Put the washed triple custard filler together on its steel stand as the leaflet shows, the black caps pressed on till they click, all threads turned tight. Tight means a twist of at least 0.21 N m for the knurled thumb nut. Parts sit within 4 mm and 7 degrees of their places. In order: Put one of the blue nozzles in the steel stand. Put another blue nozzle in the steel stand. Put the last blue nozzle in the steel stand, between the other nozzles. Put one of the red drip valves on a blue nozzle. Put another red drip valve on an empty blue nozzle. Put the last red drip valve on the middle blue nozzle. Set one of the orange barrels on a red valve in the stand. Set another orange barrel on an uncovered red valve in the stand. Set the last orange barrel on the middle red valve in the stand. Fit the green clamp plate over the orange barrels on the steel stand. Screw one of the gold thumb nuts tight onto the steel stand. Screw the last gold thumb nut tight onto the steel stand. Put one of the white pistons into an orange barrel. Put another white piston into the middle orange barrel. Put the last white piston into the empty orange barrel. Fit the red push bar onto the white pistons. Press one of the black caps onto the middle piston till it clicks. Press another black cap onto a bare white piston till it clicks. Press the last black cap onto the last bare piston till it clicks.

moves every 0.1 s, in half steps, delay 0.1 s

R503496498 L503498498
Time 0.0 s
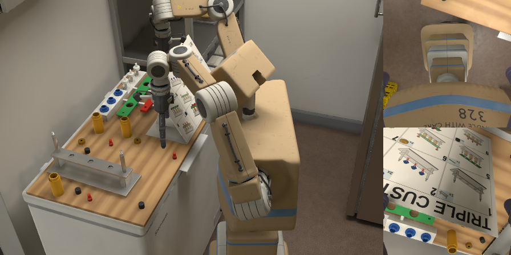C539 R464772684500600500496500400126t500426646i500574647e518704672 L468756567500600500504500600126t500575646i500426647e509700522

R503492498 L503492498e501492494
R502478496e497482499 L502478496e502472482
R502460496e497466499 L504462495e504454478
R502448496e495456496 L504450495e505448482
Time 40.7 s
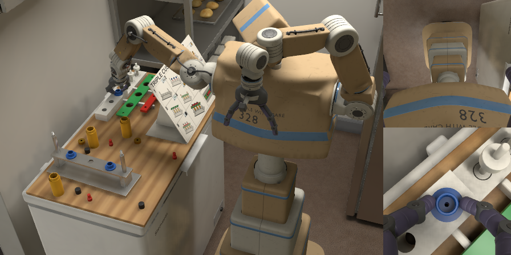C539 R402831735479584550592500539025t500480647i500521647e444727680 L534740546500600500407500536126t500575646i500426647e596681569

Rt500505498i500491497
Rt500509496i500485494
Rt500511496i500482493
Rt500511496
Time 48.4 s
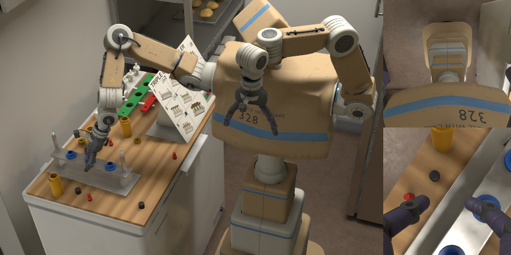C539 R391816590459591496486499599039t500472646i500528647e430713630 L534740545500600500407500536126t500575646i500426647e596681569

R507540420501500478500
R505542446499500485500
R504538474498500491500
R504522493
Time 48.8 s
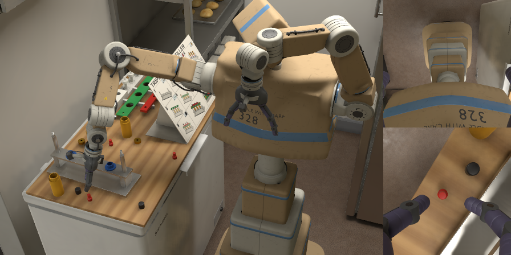C539 R392826578471596497486499599039t500472646i500528647e428719617 L534740545500600500407500536126t500575646i500426647e597681569

hold
hold
hold
hold
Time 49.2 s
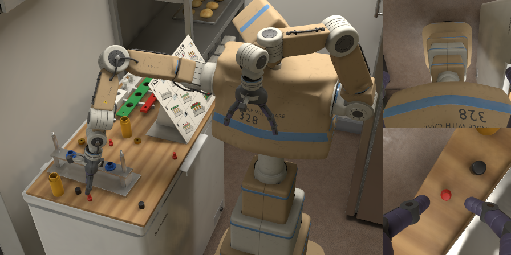C539 R392827578471596496486500599039t500472646i500528647e428720617 L534740545500600500407500536126t500575646i500426647e597681569

hold
R502496502
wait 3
R502506502t500505500i500495500
R502518502
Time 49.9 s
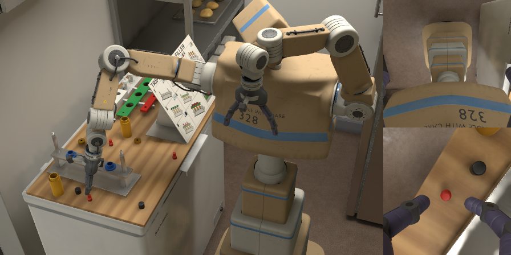C539 R392827578471596496486500599038t500472646i500527647e428720617 L534740545500600500407500536126t500575646i500426647e597681569

R502530502t500505500i500495500
R502534500t500501500
R502532500t500505499i500492498
R504524501t500502499i500496499
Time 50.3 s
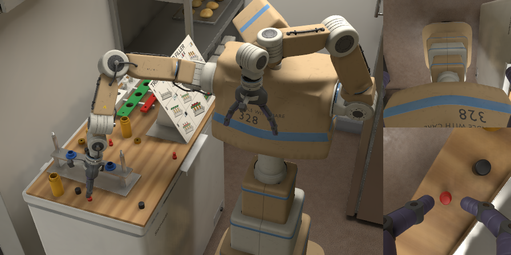C539 R392834578471596496486500599028t500478646i500522647e427725614 L534740545500600500407500536126t500575646i500426647e596681569

R504510501t500507498i500491497
Rt500499501i500502501
hold
hold
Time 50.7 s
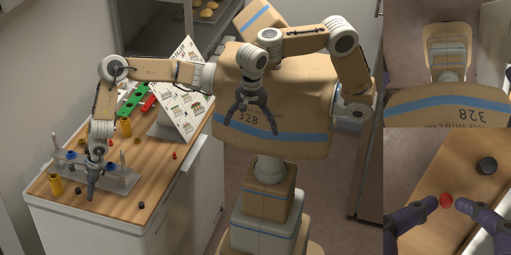C539 R392837578471596496486500599019t500481645i500517645e427726613 L534740545500600500407500536126t500575646i500426647e597681569

Rt500504500i500497501
hold
Rt500505500i500495500
Rt500505500i500494500
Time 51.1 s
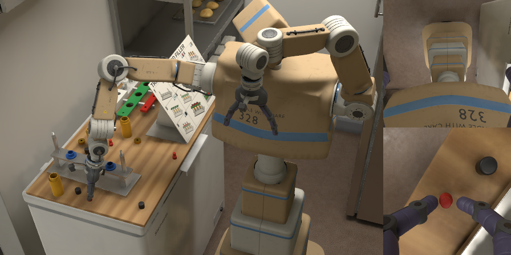C539 R392837578471596496486500599016t500484646i500516647e427726613 L534740545500600500407500536126t500575646i500426647e597681569

Rt500505500i500495500
Rt500505500i500495500
Rt500501500i500498499
Rt500504498i500492496
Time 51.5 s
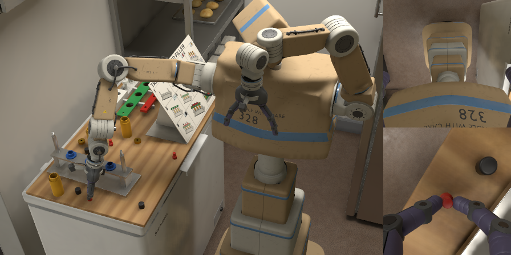C539 R392836578471596496486500599009t500488647i500513647e427726613 L534740545500600500407500536126t500575646i500426647e597681569

Rt500508496i500486494
Rt500511495i500484493
hold
hold
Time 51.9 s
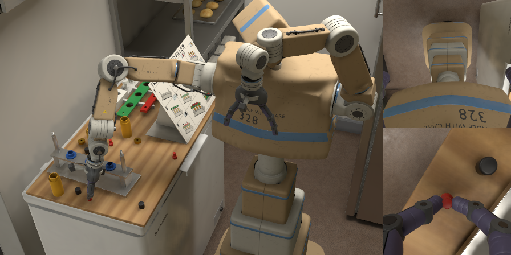C539 R392837578471596496486500599007t500488646i500511646e427726613 L534740545500600500407500536126t500575646i500426647e597681569

R504480501
R503462503
R512440513
R524430523
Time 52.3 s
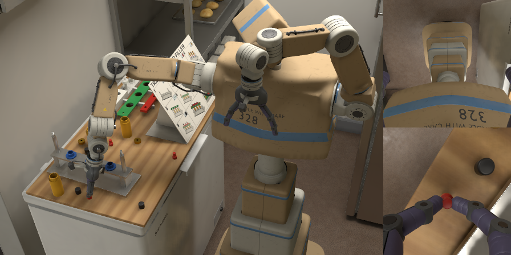C539 R392832578471596496486500599007t500488646i500511646e427722617 L534740545500600500407500536126t500575646i500426647e597681569

R537424539
R546430551
R554438561
R557442566502500500500
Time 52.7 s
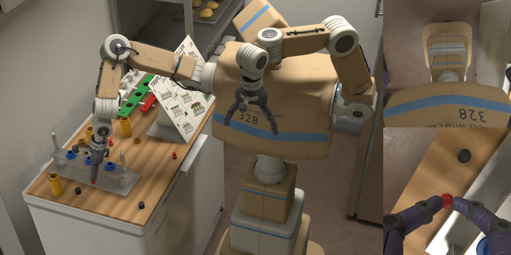C539 R400818586471595495486501599007t500488646i500511646e430712631 L534740545500600500407500536126t500575646i500426647e596681569

R558446564
R554448561
R543460548
R530472533
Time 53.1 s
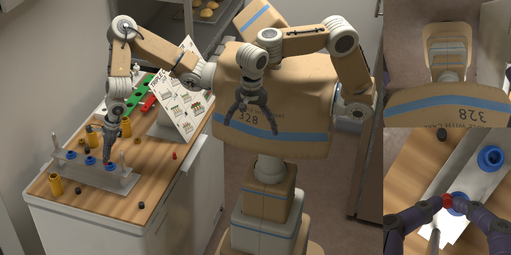C539 R411807599470595495485501599007t500488646i500511646e436705645 L534740546500600500407500536126t500575646i500426647e596681569

R517484518
hold
hold
hold
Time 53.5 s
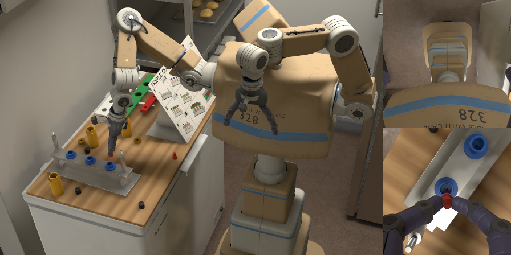C539 R413805602470595496486500599007t500488646i500511646e438704647 L534740545500600500407500536126t500575646i500426647e596681569

R498512500
R492526498502500498500
R490534498
R492532498
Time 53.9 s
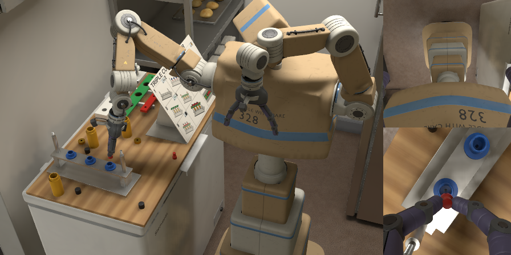C539 R412809601471596497486499599007t500488646i500511646e435707645 L534740545500600500407500536126t500575646i500426647e596681569

R500528500
R502524502
R503520503
R503518503
